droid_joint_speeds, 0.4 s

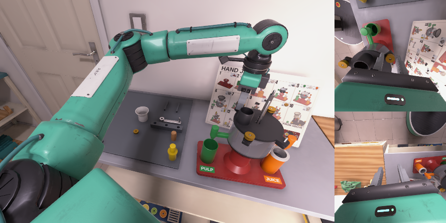R joints 120 60 -93 95 -72 111 -172, 545 -391 361, 0 0 -100, -50 87 0, 43. L joints 103 27 -88 90 102 -98 -19, 606 90 254, 0 0 -100, 99 10 0, 35. Torso joints 545. Base. Head 36 40. Camera 124 49 566, 62 45 -64, 59 -81 0

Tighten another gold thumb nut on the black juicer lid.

[0.00, 0.00, 0.00, 0.00, 0.00, 0.00, 0.00, 0.61, 0.11, -0.01, -0.16, -0.01, 0.10, 0.09, 2.12, 0.68, 0.002, 0.000, 0.000, 0.000, 0.00, 0.00]
